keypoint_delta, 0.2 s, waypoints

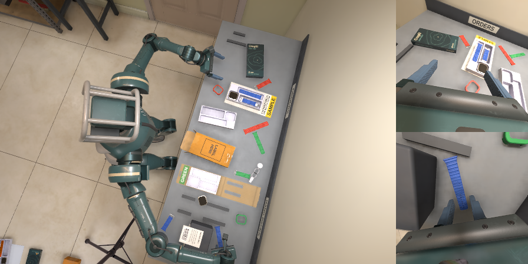R 121 1209 -370, 1 100 2, 99 -1 16, 35. L 126 1100 553, 82 57 -8, -10 0 -100, 110. Base. Camera 1243, 0 98 18, 100 0 0

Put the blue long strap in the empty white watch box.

R495511517500501499500501500 L500500500
